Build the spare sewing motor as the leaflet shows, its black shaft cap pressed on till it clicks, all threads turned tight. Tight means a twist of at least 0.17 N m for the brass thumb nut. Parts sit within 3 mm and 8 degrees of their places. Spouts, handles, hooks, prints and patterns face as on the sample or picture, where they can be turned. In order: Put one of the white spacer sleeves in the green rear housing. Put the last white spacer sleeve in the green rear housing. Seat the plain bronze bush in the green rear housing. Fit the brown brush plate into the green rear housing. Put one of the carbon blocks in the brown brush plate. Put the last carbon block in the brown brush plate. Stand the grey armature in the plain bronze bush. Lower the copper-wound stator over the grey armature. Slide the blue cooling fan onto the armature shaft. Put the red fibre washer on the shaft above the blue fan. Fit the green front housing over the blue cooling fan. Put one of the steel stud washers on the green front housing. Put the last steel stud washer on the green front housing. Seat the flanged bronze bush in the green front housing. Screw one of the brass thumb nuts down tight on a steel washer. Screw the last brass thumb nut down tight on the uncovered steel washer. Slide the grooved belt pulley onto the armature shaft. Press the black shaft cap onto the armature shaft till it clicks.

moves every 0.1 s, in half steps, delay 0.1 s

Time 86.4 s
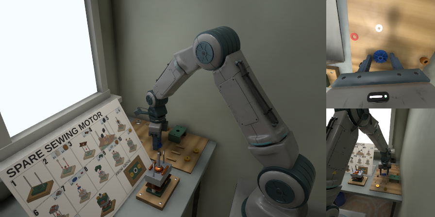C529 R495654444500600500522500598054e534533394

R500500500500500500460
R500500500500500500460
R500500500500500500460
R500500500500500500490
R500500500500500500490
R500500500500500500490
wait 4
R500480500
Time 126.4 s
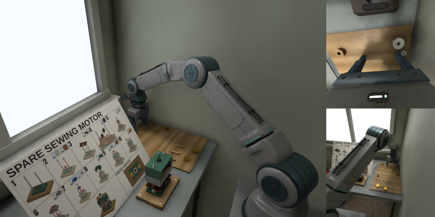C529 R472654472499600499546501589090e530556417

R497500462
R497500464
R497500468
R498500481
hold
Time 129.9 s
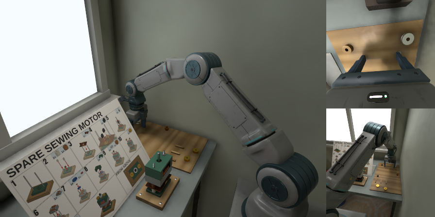C529 R471652467499600499546501589090e531554415

R526474554500500500460
R531484561502500499472
R525488548
R514492527
hold
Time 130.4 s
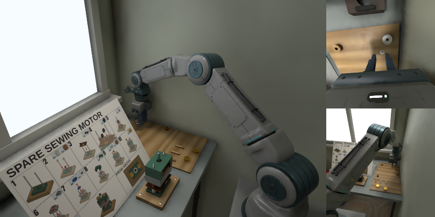C529 R477646479499600500546500589026e534556419

hold
hold
R498516501
R498534501
R498540501
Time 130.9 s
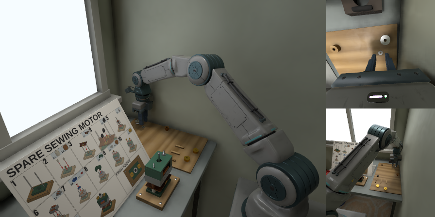C529 R477650479499600500546500589026e534557420

R498530501
R500516500
hold
R500502500500500500474
hold
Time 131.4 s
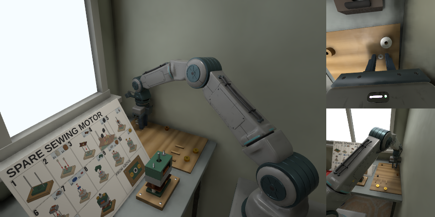C529 R477654479499600500546500589015e533559421

hold
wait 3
R500480500
R501460493
R506446465
R511450430
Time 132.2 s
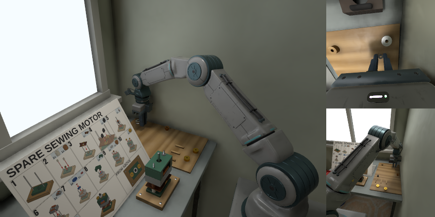C529 R478648477499600500546500589015e534554418

R515458404
R518466392
R519468389
R517462388
R518456392
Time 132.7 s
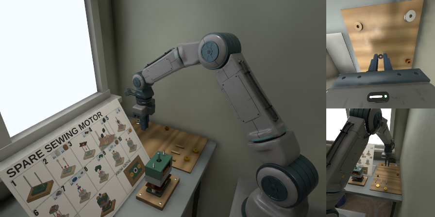C529 R482638450499600501546500589015e541534401

R519450394
R518446396
R516446397
R516446397
R516446395
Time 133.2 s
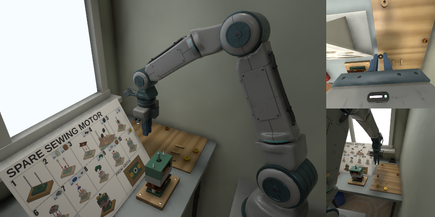C529 R486624423499600500546500589015e550520382

R517446394
R517448394
R519456394
R518464392
R517478388
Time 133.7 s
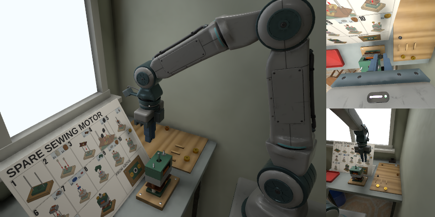C529 R490612396499600500546500589015e562512364

R517488393
R515496415
R509498441
R504502470
hold
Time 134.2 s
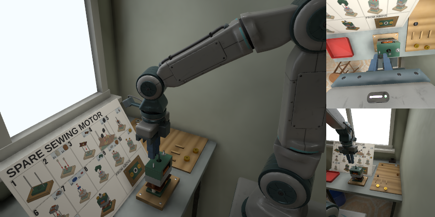C529 R493611376500600500546500589015e569511355

hold
hold
hold
R500514500
R498528501
R498532501
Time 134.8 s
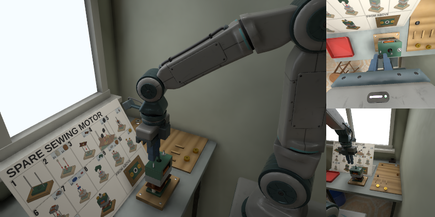C529 R493613376500600500546500589015e569511356

R499526503
R500520500
R500516500
hold
R500504500
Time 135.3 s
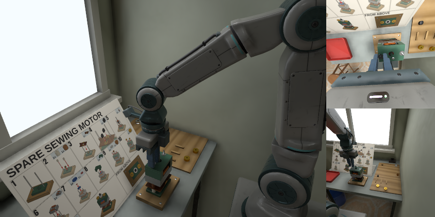C529 R493618376500600500546500589015e565511358

hold
hold
R500506500
R500510500
R500514500
R501514502
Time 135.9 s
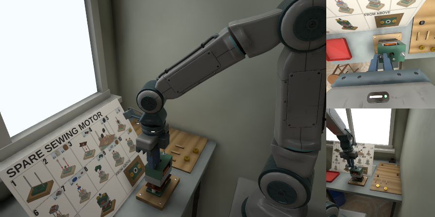C529 R493620376500600500546500589015e565512359

hold
hold
hold
R500500500500500500510
R500500500500500500507
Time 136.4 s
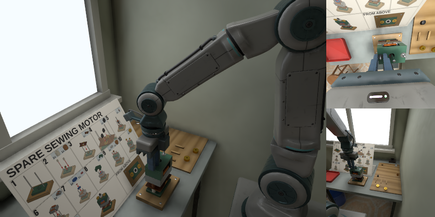C529 R493621377500600500546500589023e564512359

hold
hold
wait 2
R500480500
R501460502
R502440514501504502500
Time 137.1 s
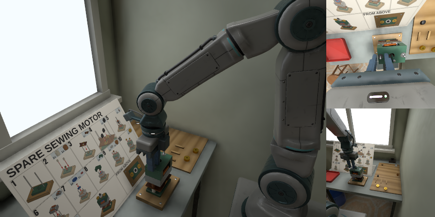C529 R493619377500600500546500589022e566511358

R504438535502512504510
R507470567505520507500
R509512592506528508500
R510538604507532510500
R512540608508534509500
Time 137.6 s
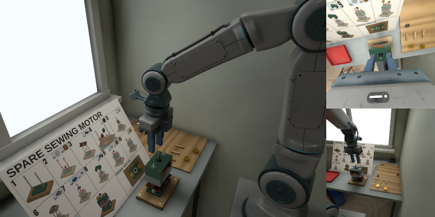C529 R495613392495600504560500580032e568511359

R513540606510534509500
R511540606510532509500
R512540608511532510500
R512538608513532510500
R514538607512534508500e473516553
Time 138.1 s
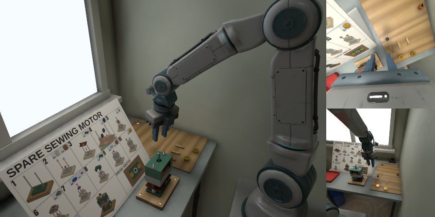C529 R498623419489598514580500559032e561514369

R512538608511534506500
R515538609511534506500
R514538607513532505500
R514538607515532504500
R514538607515532504500
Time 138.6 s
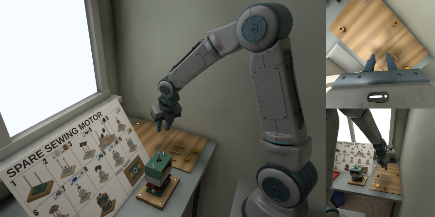C529 R502633447490596527594500533032e553520383

R515538605514532503500
R515536600514532503500
R511530585512526502500
R508522564510520502500
R505510537
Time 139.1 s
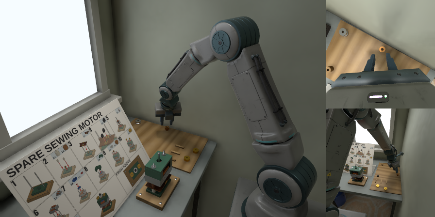C529 R506642471497592539600500508032e542529394

R501502513503504501500
hold
hold
hold
hold
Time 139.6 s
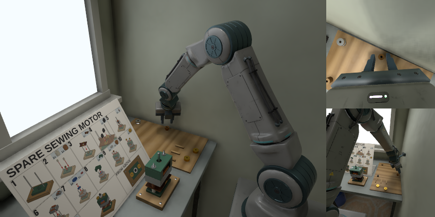C529 R506643474498591541600501505032e541529394

R500512500
R501524502
R501530502
R501526502
R503522501
R501518502
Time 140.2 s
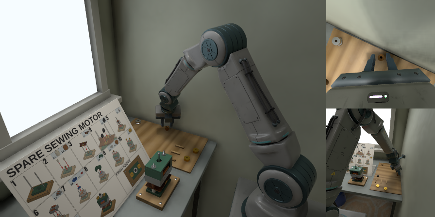C529 R506649474498591540600501505032e538532396

R500510500
hold
hold
R500500500500500500468
hold
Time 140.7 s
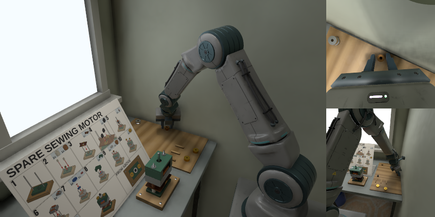C529 R506650475498591541600501505032e537533397

hold
hold
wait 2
R500480500
R500460496500498500500
R498442470500490500500
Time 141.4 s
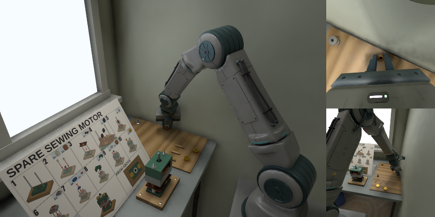C529 R506648475498591541600501505021e539531395

R494438441500482500500
R491442414499472498500
R490452402499466498500
R488458396500464500500
R487458394500466500500
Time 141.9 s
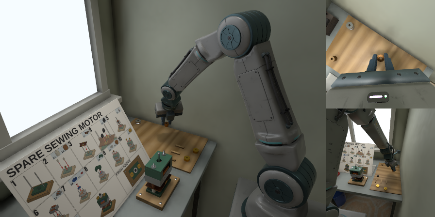C529 R504634456489591539597500526021e551519380

R489458394500466500500
R489460394498464501500
R489458394498464501500
R488458392497464499500
R486458393499464498500
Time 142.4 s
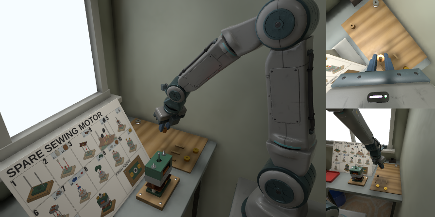C529 R501623429477591534584500555021e567512363

R488458392500464500500
R488458392498464501500
R488458392498464501500
R487458394498464501500
R490460397498466501500
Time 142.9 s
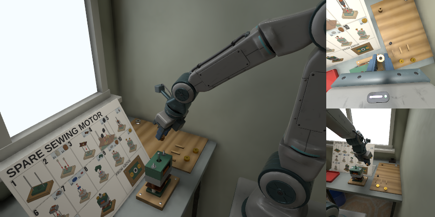C529 R498612402468591526562500578021e582510348

R490466413498472501500
R493474433499478498500
R495486463499488498500
hold
hold
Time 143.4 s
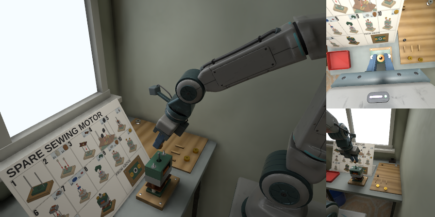C529 R496606384464591519546500589021e590511343

hold
hold
R500512500
R500522500
R500526500
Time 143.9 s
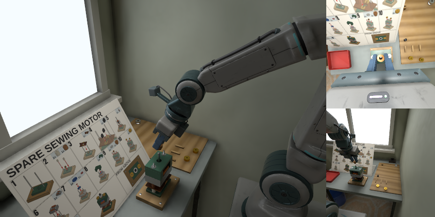C529 R496608385464591519546500589021e589511344

R500520500
R500522500
R500530500
R500534500
R500530500
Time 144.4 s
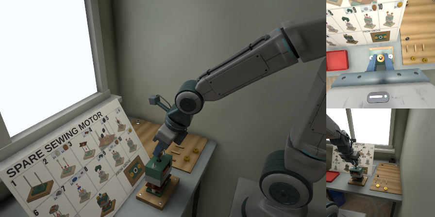C529 R496615385464591519547500589021e584510346

R500524500
R500518500
R500516500
R500514500
hold
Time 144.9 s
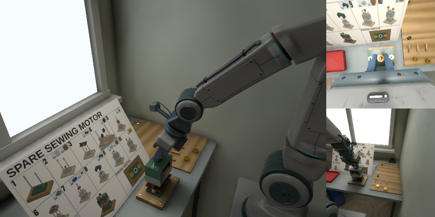C529 R496619385463591519546500589021e582510348

R500512500
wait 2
R500506500
R500502500499500498510
R500500500499500498507
hold
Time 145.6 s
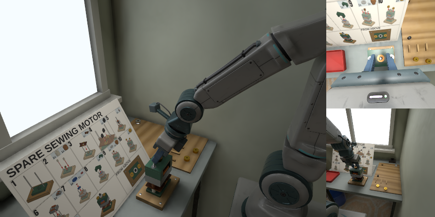C529 R496619384464591519546500589028e582510348

hold
hold
R500492500496500495500
R500486500493500488500
R502488499488500477500
R502496499485500470500
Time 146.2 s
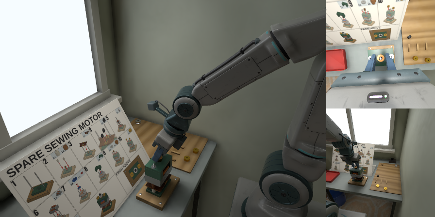C529 R496617384469594516547500589028e580510349

R502498499483500466500
R503498501483500466500
R504498500485500471500
R502500499488500477500
hold
